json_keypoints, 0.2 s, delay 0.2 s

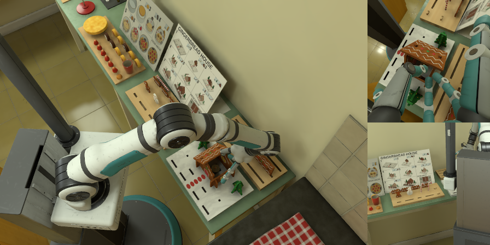R 522 251 172, -51 21 -83, 85 22 -47, 17, tips 0 -16 147, 113 -36 129, 10 13 147, -10 13 147, -112 -36 130. Base. Camera 463 -302 1370, -9 50 -86, 99 9 -6
{"arm": {"points": [584.3, 226.5, 271.7, 506.8, 247.1, 180.5, 538.2, 255.2, 163.1], "thumb": [0.0, -16.3, 146.6], "index": [112.6, -36.5, 129.5], "middle": [9.8, 13.5, 146.9], "ring": [-9.5, 13.2, 146.9], "little": [-111.7, -36.1, 130.3]}, "base": [0.0, 0.0, 0.000]}

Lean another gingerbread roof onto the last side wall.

{"arm": {"points": [593.6, 253.6, 276.0, 524.9, 249.6, 176.0, 551.7, 272.3, 163.6], "thumb": [0.0, -17.0, 147.4], "index": [112.5, -36.4, 129.6], "middle": [10.0, 13.5, 146.9], "ring": [-9.5, 13.0, 146.9], "little": [-113.8, -36.8, 128.2]}, "base": [-0.2, 0.2, 0.000]}
